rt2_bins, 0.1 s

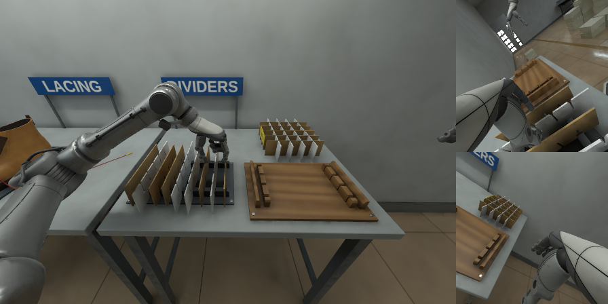R 503 -449 251, 0 0 -100, 100 0 0, 104, tips 9 -10 133, 25 112 135, 7 113 135, -11 113 131. L 578 126 112, 1 -5 -100, -14 99 -5, 27, tips 14 -21 134, 17 -80 136, 6 -47 80, -11 -43 71. Base. Head 9 33. Camera 142 13 439, 82 13 -55, 15 -99 0

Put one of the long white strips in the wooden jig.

0 128 128 128 128 128 128 0 128 128 128 128 128 128 128 128 128 128 128 128 128 128 128 128 128 128 216 128 126 128 128 131 128 128 128 128 128 128 128 128 128 128 128 128
